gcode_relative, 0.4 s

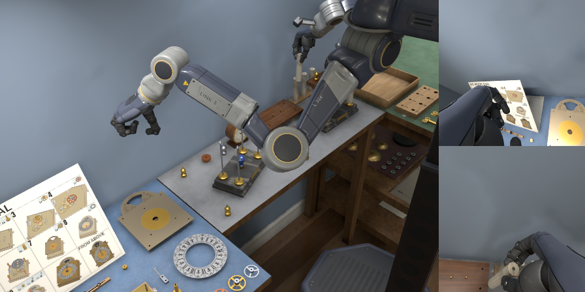R 467 -212 1079, 8 14 -99, 80 -59 -2, 13, tips 15 34 124, 24 62 125, 6 62 125, -10 43 56, -22 42 51. L 513 545 1211, 0 0 -100, -87 -49 0, 25, tips 16 -19 107, 16 -74 108, 6 -43 74, -10 -40 66, -21 -39 60. Base. Camera -210 1108 1889, 49 -60 -63, -80 -59 -7

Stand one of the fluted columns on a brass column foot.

T1 G91 G1 X-12.1 Y92.7 Z16.9 A0.0 B-0.4 C7.4 S0.0
T1 M100 (thumb) -0.1 1.6 -1.0
T2 G91 G1 X0.1 Y0.4 Z-0.2 A0.0 B0.0 C0.0 S25.1
